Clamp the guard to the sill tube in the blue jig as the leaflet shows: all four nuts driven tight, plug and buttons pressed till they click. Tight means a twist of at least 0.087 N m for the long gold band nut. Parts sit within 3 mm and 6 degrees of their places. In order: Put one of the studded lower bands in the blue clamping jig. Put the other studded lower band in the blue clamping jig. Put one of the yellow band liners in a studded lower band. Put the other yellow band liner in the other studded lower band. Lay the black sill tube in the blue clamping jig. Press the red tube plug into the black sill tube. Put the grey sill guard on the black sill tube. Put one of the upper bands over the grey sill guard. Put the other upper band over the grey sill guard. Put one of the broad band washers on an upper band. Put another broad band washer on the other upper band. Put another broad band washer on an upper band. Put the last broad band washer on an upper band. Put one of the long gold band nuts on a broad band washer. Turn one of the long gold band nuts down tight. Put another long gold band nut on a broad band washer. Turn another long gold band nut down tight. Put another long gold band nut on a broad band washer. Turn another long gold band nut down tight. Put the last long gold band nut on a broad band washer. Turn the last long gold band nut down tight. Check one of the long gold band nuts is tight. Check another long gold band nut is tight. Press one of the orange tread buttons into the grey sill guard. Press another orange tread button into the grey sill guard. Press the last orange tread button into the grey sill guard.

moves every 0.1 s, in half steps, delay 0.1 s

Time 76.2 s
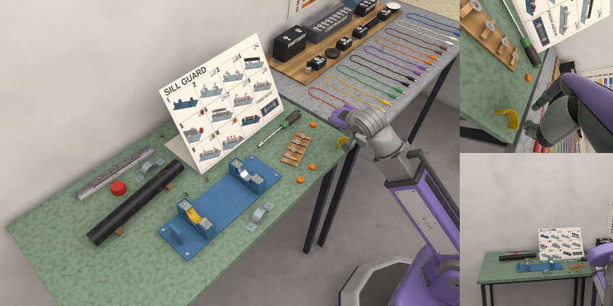C548 R593719460538587532438498578005t515530622i516565623m506536587r491531579l482532571e610691414

R498520500500496500500
R496538503500494500500
R496546503500494500500
R495538505
R491524510
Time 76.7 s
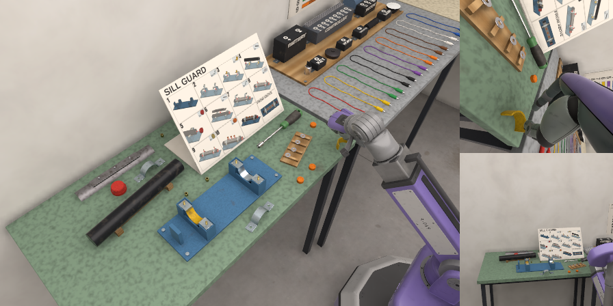C548 R593724461537586534436498577005t515530622i516565623m506536587r491531579l482532571e610696414

R488510516
R489500518
R489498518
R490498516
R492498513
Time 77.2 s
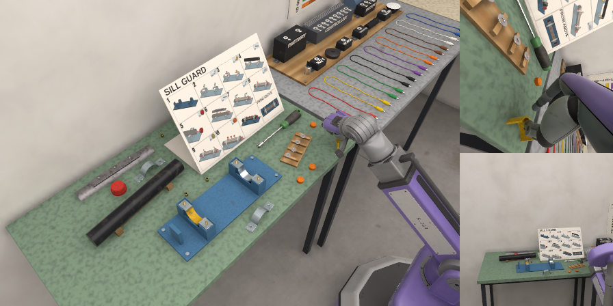C548 R590727464537586534435498576005t515530622i516565623m506536587r491531579l482532571e608698416

R493498509
R495498507
hold
hold
hold
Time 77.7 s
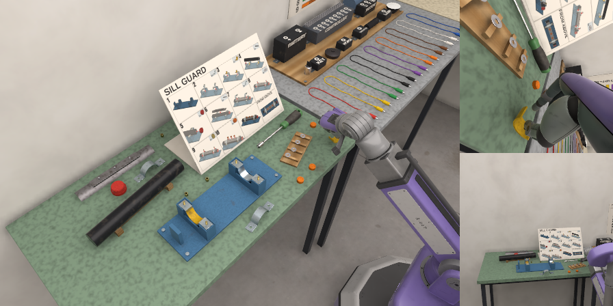C548 R588727466537586534435498576005t515530622i516565623m506536587r491531579l482532571e606698418

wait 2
R516500501495508507500t500497500i500504500
R531500505490514514500t500494500i500507500
R539504506489518518500
R536508506490518516500
R525516504493512509500
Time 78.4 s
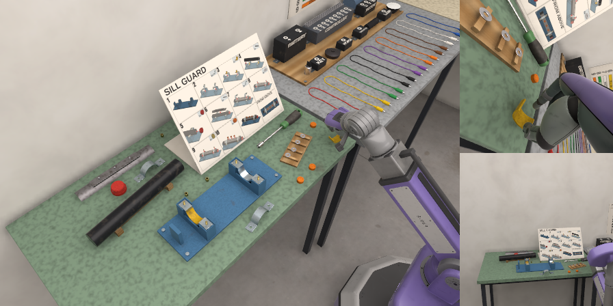C548 R592728466533590527441497581013t515525622i515570623m506536587r491531579l482532571e610697420

R513518504
R505512503
R502504502
hold
R502500500500500502500
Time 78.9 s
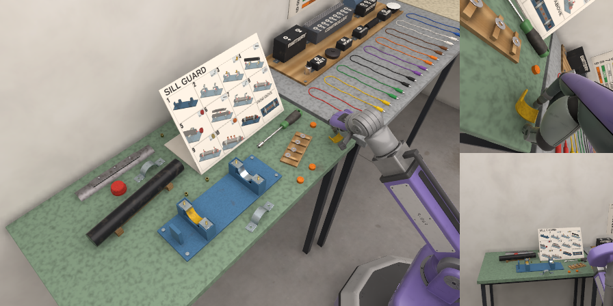C548 R595731467530593523446497584014t515524622i515571623m506536587r491531579l482532571e613700421

hold
hold
Rt500503500i500493499
Rt500504500i500491499
Ri500493499
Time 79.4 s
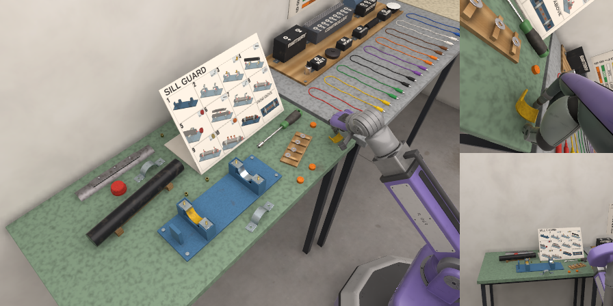C548 R595731467530593523446497584012t515525622i515568623m506536587r491531579l482532571e614700421

Rt500504501i500498500
Rt501501500i500502500
Rt501505499i501497500m500500498r500500497l501500499
R500500502t501509497i501492498m501498496r500499496l502499496
Rt501510497i501489498m501498496r500499496
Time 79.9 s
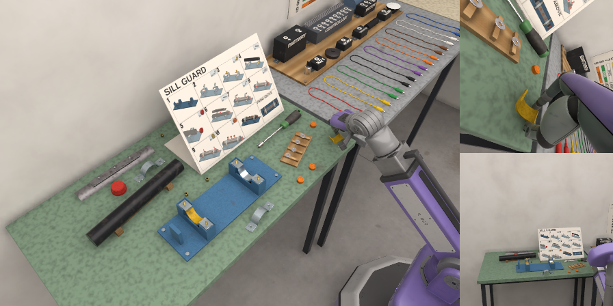C548 R595731467530593523446497584007t515528622i516565623m506536586r491531578l482532570e614700421

Rt501509498i501492498m500498496r500499496l502500496
Rt501505499i501495499m500498496r500499496l502499496
Rt500504499i500496499m500498496r500499496l501500497
Rt500503500i500497499m500499496r500499496
Rt500504500i501496499r500499496l500501499
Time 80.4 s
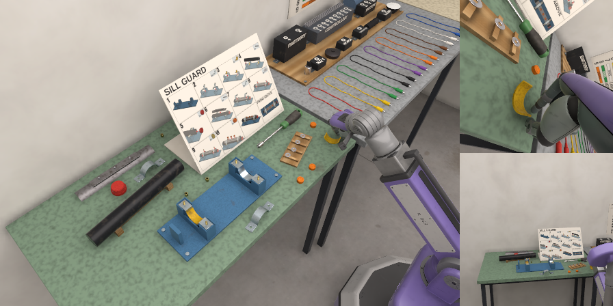C548 R595731467530593523446497584000t516534620i516559622m507533580r492530572l483530563e613700421

Rt499499502i500498500m500504508r500502506l499502508
Rt499501501
Rt499502501i500499500
Rt500505500i500497499
Rt500502500i500499500
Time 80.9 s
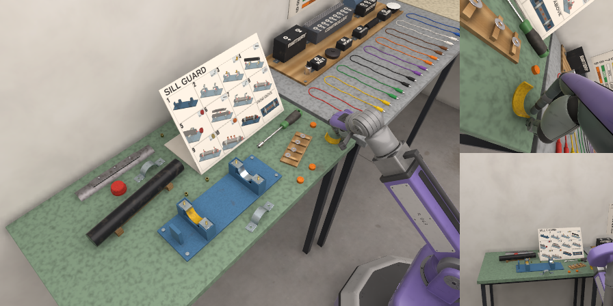C548 R595731467530593523446497584000t515537622i517555621m507536587r492532578l482532570e613700421

Rt500496500i499507501
R502498500t500492500i498511502
Rt500489500i498512502
Rt500489500i499511501
hold
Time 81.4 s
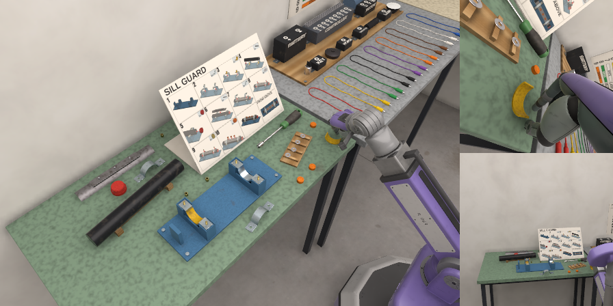C548 R595731467530593523446497584006t515529622i515566623m507537587r492532579l482532570e614700421

hold
R500494502
R500486502
R502480500
R502480500
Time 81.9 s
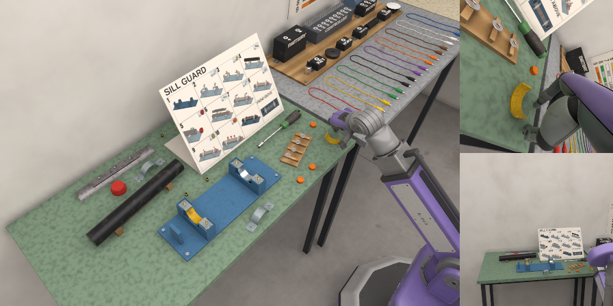C548 R595729467530593523446497584015t515524622i515571623m507537587r492532579l482532570e613699422

R502480500
R500480502
R500484500
hold
R502496500
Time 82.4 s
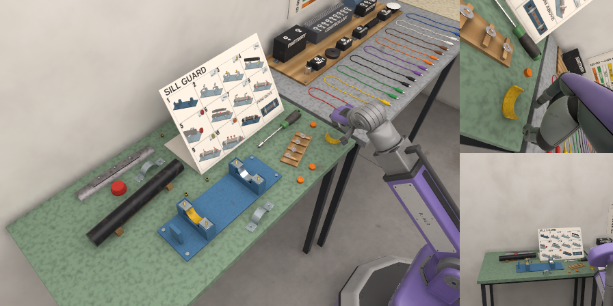C548 R595725467530593523446497584015t515524622i515571623m507537587r492532579l482532570e613695422

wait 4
R500500500
hold
hold
R500498500
R500480500
R502464500
R502468502
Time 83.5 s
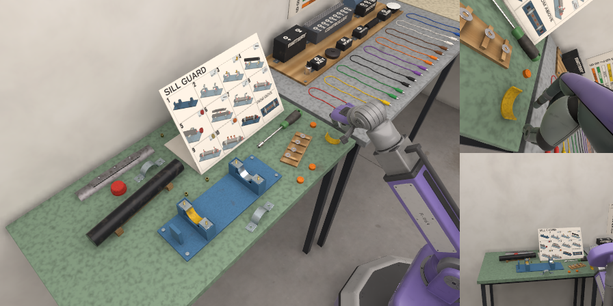C548 R595723467530593523446497584015t515524622i515571623m507537587r492532579l482532570e613694422

hold
hold
hold
R481498517
R460498537
R442500552
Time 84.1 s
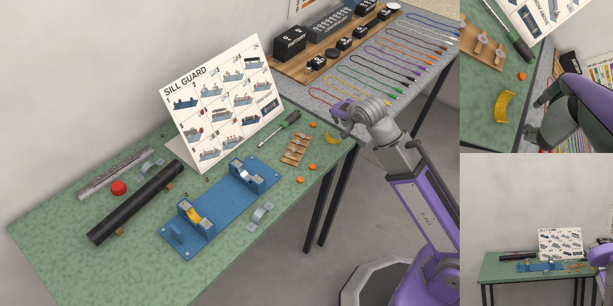C548 R593720469530593523446497584015t515524622i515571623m507537587r492532579l482532570e612690423

R440500553
R447498547
R460498537
R479500520
R491500508
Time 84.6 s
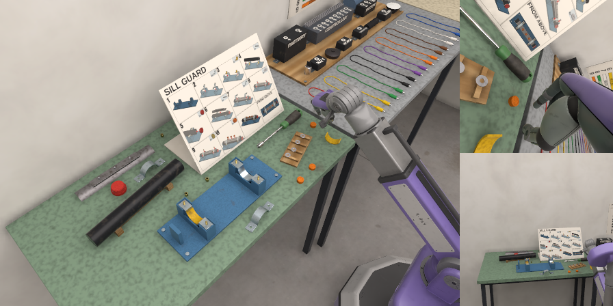C548 R580720480530593522446497584015t515524622i515571623m507537587r492532579l482532570e599688433

hold
hold
hold
R502492500e502494502
R502480500e500482500
R502466500e500468500
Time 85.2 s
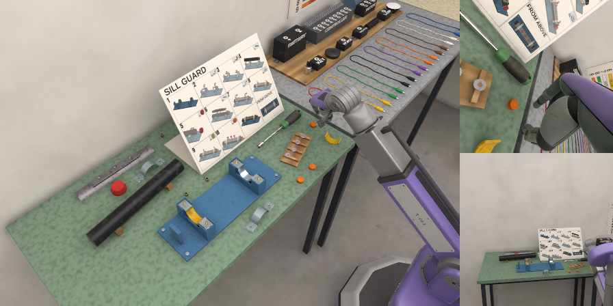C548 R580720480530593523446497584015t515524622i515571623m507537587r492532579l482532570e598688434

R502454502e500456500
R502448502e500450502
R502448500e500450500
R502452500e500454500
R502458500e500460500
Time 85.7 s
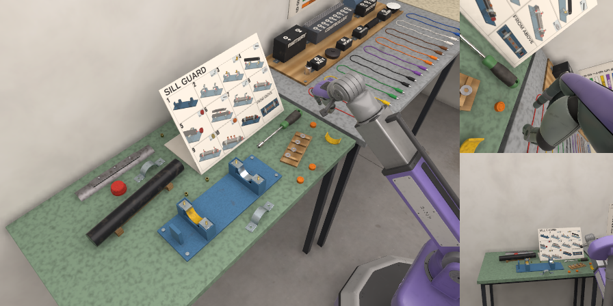C548 R580708480530593523446497584015t515524622i515571623m507537587r492532579l482532570e598678434

R502460500e500462500
R502464500e500464500
R500458500e500458500
R500454502e500454500
R502454500e500456500
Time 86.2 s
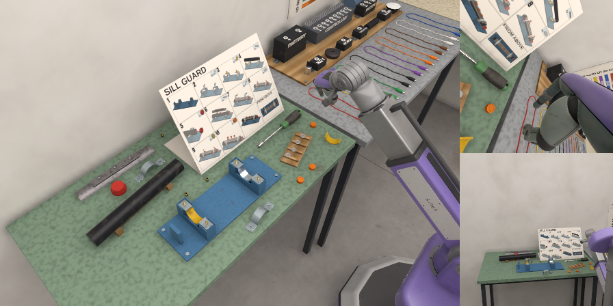C548 R580699480530593523446497584015t515524622i515571623m507537587r492532579l482532570e598668434

R502462500e500464500
R502464500e500466500
R502468502e500468500
R502462502e500462500
R502454500e500456500
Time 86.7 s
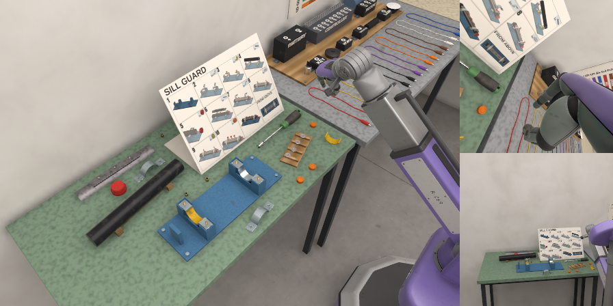C548 R580690480530593523446497584015t515524622i515571623m507537587r492532579l482532570e598659434

R502454500e500454500
R502462500e500462500
R502474500e500474498
R502486500
hold
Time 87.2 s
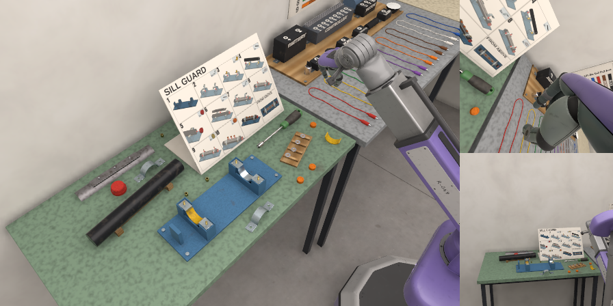C548 R580681480530593523446497584015t515524622i515571623m507537587r492532579l482532570e598649434

hold
hold
hold
R503502495502484500500
R506506489506470501500
R510510486508460501500
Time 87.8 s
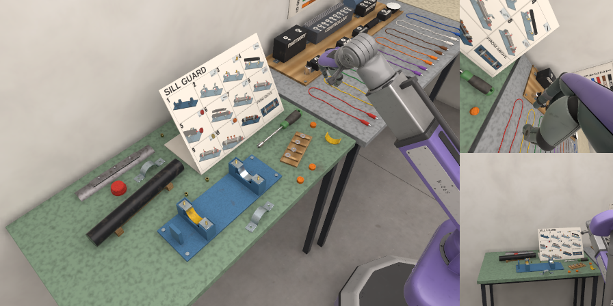C548 R580681479529592525441496580015t515524622i515571623m507537587r492532579l482532570e601650433

R510512486506460501500
R508514487506458501500
R510514486506458501500
R510514486506460501500
R510516488506460501500
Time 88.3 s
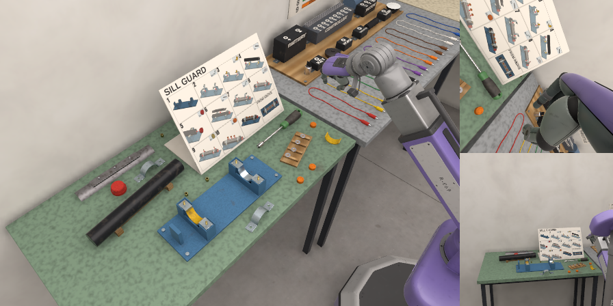C548 R581684477518591538419492558015t515524622i515571623m507537587r492532579l482532570e611655431

R508518488506460501500
R510520488506458501500
R510522486506458501500
R510522488506460499500
R508524488506460499500
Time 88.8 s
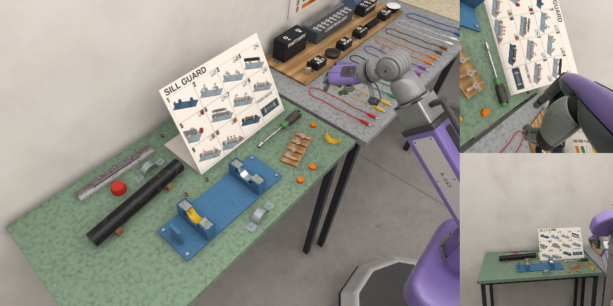C548 R583689474503588547404490527015t515524622i515571623m507537587r492532579l482532570e622661431

R508522488506460501500
R510524488506458501500
R510524488506458501500
R511526490506460501500
R509526490506460501500
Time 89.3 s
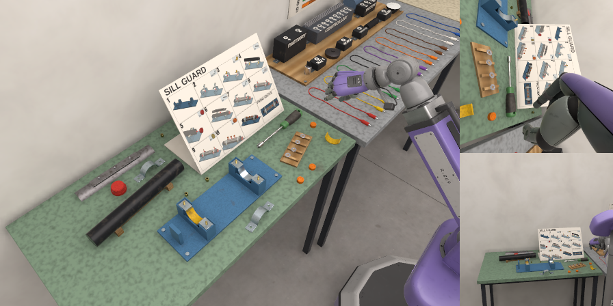C548 R584695471487585551401489492015t515524622i515571623m507537587r492532579l482532570e630668435

R509526490506460499500
R509526490506460499500
R511528490506458499500
R511530490506458499500
R509532490504460499500
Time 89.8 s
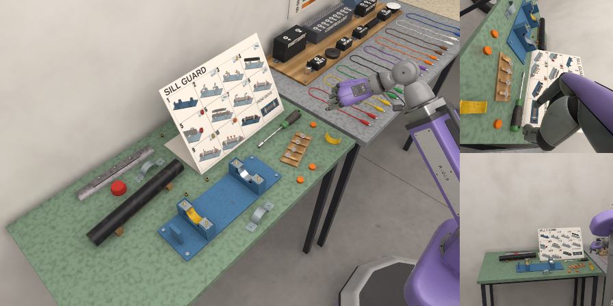C548 R585701469470582548409491459015t515524622i515571623m507537587r492532579l482532570e635674440

R507532491504460499500
R509532490506460501500
R509532490506458501500
R509534490506458499500
R507536493506460499500
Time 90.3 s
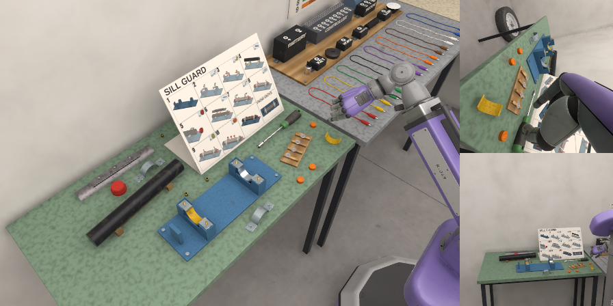C548 R586709466454580540429494430015t515524622i515571623m507537587r492532579l482532570e637680447

R509538492506460499500
R507538491506462499500
R505524495504474499500
R502510498
hold
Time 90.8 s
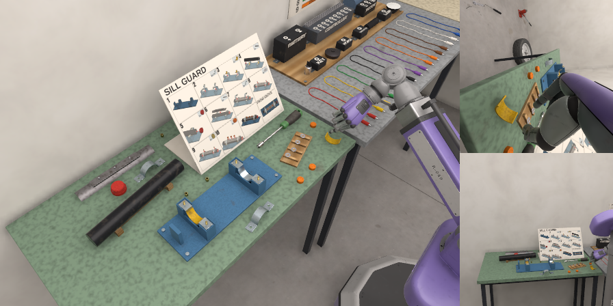C548 R587718463444578528453498412015t515524622i515571623m507537587r492532579l482532570e636686455

hold
R494520503499500496500
R489542508499502496500
R485552509497502496500
R489544508
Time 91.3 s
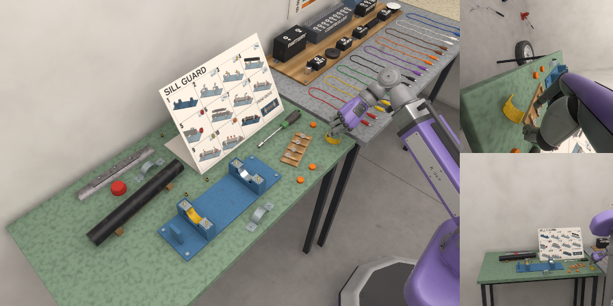C548 R586723464445579527454498411015t515524622i515571623m507537587r492532579l482532570e634689455

R491532506
R495522505
R496512503
hold
hold
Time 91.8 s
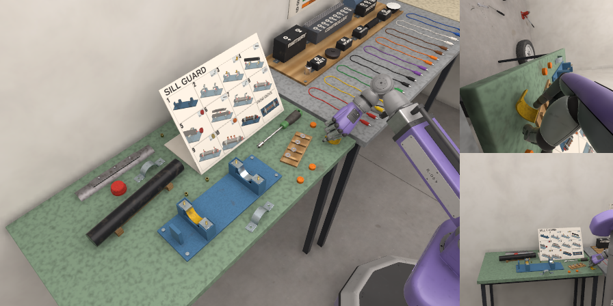C548 R584730465446580527453498412015t515524622i515571623m507537587r492532579l482532570e632695457

hold
Rt500504500i500493499
Rt501505500i501492499
hold
Rt500504500i500499500
Rt500501499i500502500
Rt500506498i500497499m500499497r500499497l501500498
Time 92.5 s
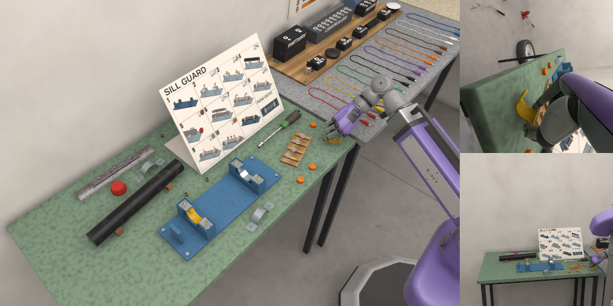C548 R584730465446580527453498412008t515528622i516565622m507537587r492532579l482532570e632695457

Rt501508497i501492498m500498496r500499496l501499496
R502500500500500498500t501508498i501493499m500498496l502499496
Rm500498496r500499496l502499496
Rm500498496r500499496l502499496
Ri501493498m500498496r500499496l501499496
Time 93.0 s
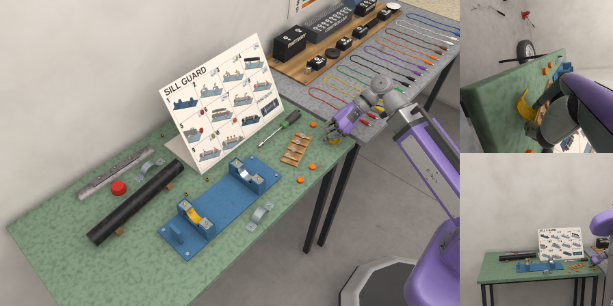C548 R584730465446580527453498412004t515530621i516565623m507534582r492530574l484531565e632695457

Ri501492498m500499496r500499496l501499496
Rt501507498i501492499m500499496r500499496l500500497
R500496500i501493499m500499496r500499496l500500497
R500480500m500499496r500499496
R497462496t500509498i501491498m500499496r500499496l500500498
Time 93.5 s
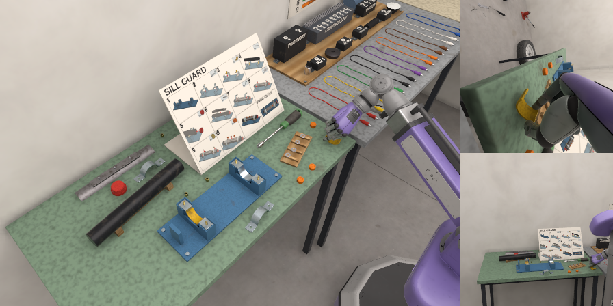C548 R584730465446580527453498412004t515530621i516565623m507532577r492529569l484530560e632695457

R484442488500502498500
R464432478497504496500t501510498i501491498m500500497r500500496l500501499
R435438464497508494500
R415454453497510492500
R404470445497512492500m500501498r500501498
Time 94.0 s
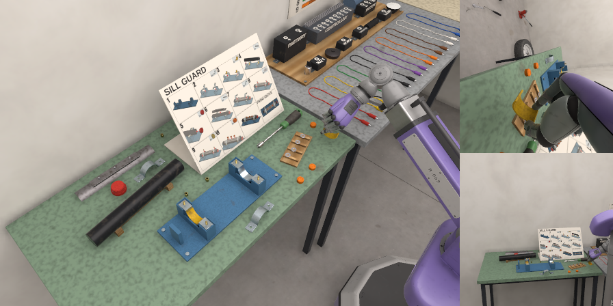C548 R578717462449582527451499413003t515530622i516564622m507532572r492528565l483531557e626684454

R399478444497512492500
R399484444497512494500
R399488442497510496500
R399492442497510496500
R399494442498510498500
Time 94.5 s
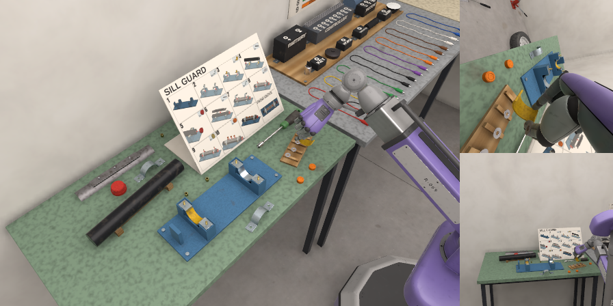C548 R554712448458586530443500418004t515530622i516564622m507533570r492529564l483531557e604678442

R399496444498510500500
R399500444498510500500
R399504444498510502500
R401506443498510502500
R408508446499508504500
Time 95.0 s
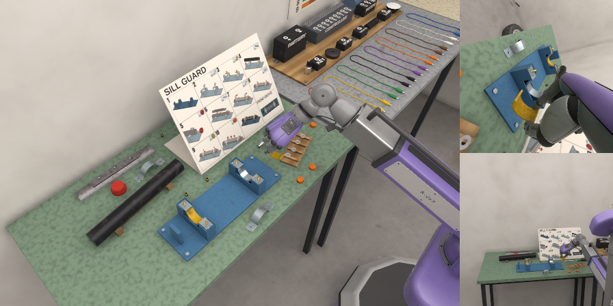C548 R529712435463587532436501423004t515530622i516564622m507533570r492529564l483531557e583676430

R417512453499508504500
R435514464499506504500
R453510473499504504500
R475506486
R491502493
